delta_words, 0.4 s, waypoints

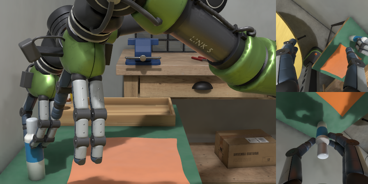R -215 262 645, -19 97 -18, 70 0 -72, 30, tips 0 -24 146, 12 24 147, -12 23 147. L -98 175 463, -18 98 1, -48 -10 87, 126, tips 0 75 145, 12 -74 147, -12 -74 147. Base. Camera 352, 0 25 97, 100 0 0

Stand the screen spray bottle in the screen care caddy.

R left 1 up 10 away 5 close 17t500508498i500495498m500493498 L right 0 B500500500
